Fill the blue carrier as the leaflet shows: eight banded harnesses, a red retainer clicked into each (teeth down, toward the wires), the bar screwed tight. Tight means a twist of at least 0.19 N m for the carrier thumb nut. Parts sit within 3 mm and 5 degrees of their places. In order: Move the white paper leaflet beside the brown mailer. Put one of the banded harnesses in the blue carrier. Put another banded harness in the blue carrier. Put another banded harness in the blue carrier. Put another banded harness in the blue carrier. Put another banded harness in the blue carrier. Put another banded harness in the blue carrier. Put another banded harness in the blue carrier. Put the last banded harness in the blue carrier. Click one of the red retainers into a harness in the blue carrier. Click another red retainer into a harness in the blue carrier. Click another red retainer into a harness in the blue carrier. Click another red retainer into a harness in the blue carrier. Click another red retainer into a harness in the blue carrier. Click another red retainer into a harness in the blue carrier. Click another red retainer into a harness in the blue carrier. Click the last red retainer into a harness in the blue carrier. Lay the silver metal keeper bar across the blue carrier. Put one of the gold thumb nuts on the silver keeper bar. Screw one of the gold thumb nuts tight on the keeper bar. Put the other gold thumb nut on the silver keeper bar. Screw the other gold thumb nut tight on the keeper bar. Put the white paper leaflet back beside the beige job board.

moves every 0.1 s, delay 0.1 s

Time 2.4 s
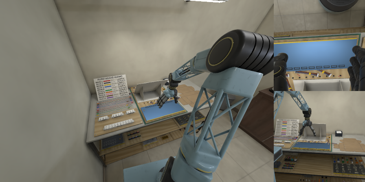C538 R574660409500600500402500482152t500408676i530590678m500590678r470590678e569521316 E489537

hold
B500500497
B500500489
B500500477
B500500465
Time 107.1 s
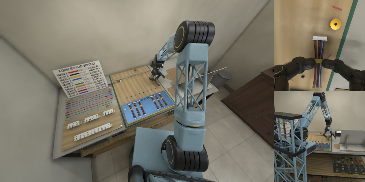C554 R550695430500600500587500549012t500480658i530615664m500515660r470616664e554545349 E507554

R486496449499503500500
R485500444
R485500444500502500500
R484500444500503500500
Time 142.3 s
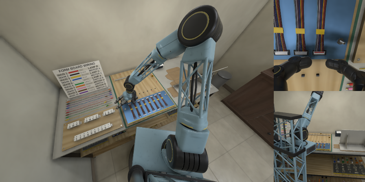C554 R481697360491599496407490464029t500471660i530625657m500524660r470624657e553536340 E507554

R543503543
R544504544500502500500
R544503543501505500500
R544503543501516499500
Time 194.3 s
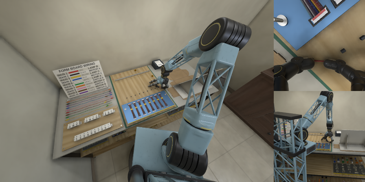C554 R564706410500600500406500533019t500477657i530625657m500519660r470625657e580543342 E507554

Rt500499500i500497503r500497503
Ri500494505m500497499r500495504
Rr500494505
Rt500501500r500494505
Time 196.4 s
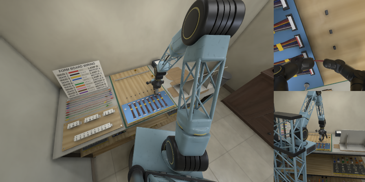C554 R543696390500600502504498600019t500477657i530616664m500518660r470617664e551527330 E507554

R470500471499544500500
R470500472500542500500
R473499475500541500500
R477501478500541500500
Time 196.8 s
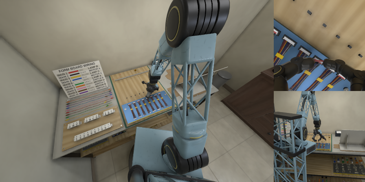C554 R531695379501600501561498580019t500477657i530616664m500518660r470617664e535524324 E507554

R484503485499539500500
R490505491500534500500
R496503496500521500500
hold
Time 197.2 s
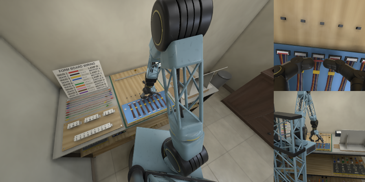C554 R525697373502600501592498539019t500477657i530616664m500518660r470617664e523524320 E507554

R501500500
hold
hold
R500504500
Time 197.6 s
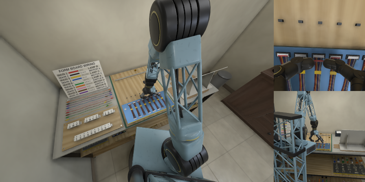C554 R525697373502600501593498537019t500477657i530616664m500518660r470617664e522524320 E507554

R501508500
R501511500
R501510500
R500506499
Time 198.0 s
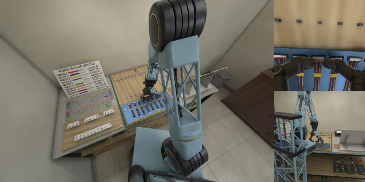C554 R525700373502600501593498537019t500477657i530616664m500518660r470617664e522526322 E507554

hold
hold
hold
hold
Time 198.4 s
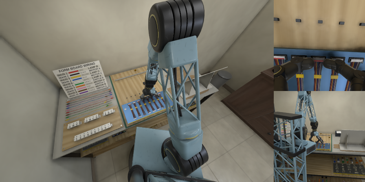C554 R525701373502600501593498537019t500477657i530616664m500518660r470617664e522527323 E507554

hold
Rt500499500m500499500
Rm500501500
hold
Rt500497500i500502498m500505500r500502498
Ri500505496m500505500r500505496
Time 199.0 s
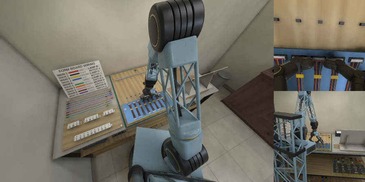C554 R525701373502600501593498537020t500476657i530616664m500519660r470617664e522527323 E507554

Rt500498500i500507495r500506495
Ri500506495r500505496
Rr500504497
Ri500502498
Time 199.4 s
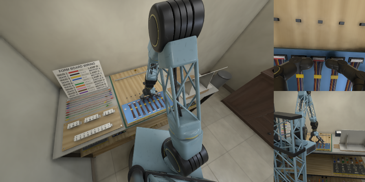C554 R525701373502600501593498537027t500474657i530623659m500523660r470622659e522527323 E507554

hold
R500499500
R504497502500501499500
R510496505501501496500
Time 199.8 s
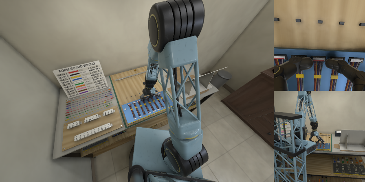C554 R525701373502600501593498537027t500473657i530624657m500524660r470625657e522527323 E507554

R514496506502500494500
R515498506503500494500
R512500505502500496500
R507503503
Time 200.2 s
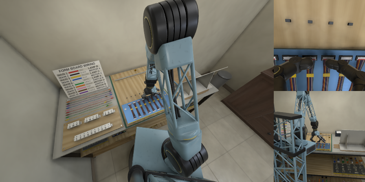C554 R531699375508600503593491536027t500473657i530624657m500524660r470625657e518527322 E507554

R501504501
R500505500
R500506500
R500507500t500500501
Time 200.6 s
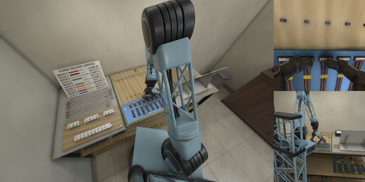C554 R532701376509600504593490536027t500474657i530624657m500524660r470625657e517528323 E507554

R501508500
R501509499
R502509500t500498505
Rt500497505
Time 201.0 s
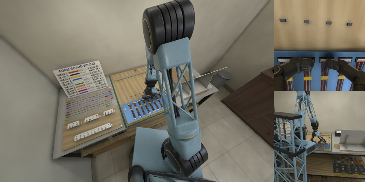C554 R531702376508600504593491536024t500476654i530624657m500524660r470625657e518528324 E507554

R502508500t500496506
hold
Rt500495507m500501501
hold
R502504500t500494508
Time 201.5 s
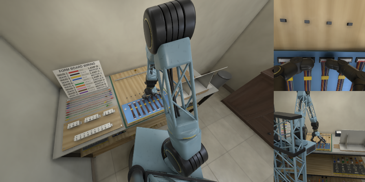C554 R531702376508600504593491536024t500476655i530624657m500524660r470625657e518528324 E507554

R502499500t500493508
R501495500
R500492501500498498500t500493506
R496489507500491500500t500495503
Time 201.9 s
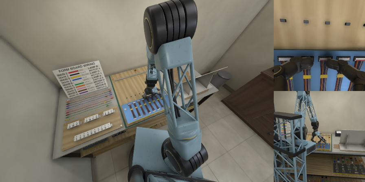C554 R532700376508600503593491536028t500473660i530624657m500524660r470625657e518527322 E507554

R490488516499483502500t500500499
R483491530498477504500t500503496
R477495540497474504500t500504495
R472498547496472504500
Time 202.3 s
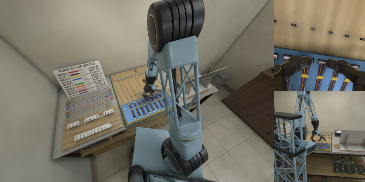C554 R528696382506600504584493554030t500471661i530625657m500524661r470625657e521526323 E507554

R471498548496470505500
R471498548495469505500
R472497549495469504500
R471497549495468503500
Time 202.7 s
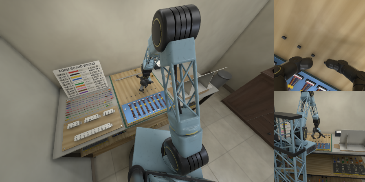C554 R517695401500600498555502584028t500474658i530625657m500524661r470625657e527533333 E507554

R470498549495468503500
R470499548494469502500
R471499548494470502500
R473500544495472501500
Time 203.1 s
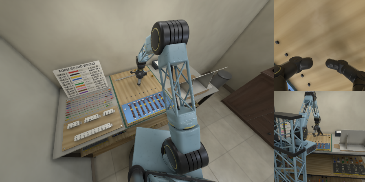C554 R505694420499599489513511599027t500474658i530625657m500524661r470625657e528546346 E507554

R477500538495473500500
R483503526496475499500
R489506516497478499500
R496506507498487500500
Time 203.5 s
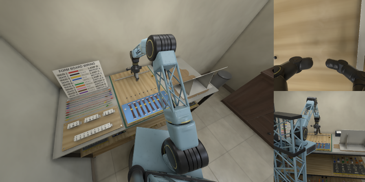C554 R496694435505598482475519595028t500474658i530625657m500524661r470625657e525561357 E507554

R499502502499495500500
hold
hold
hold
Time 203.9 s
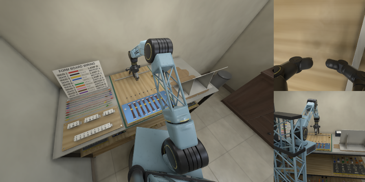C554 R494696437508598480464521591027t500474658i530625657m500524661r470625657e524565360 E507554

R500503500
R500506499
R501510497
R503512494
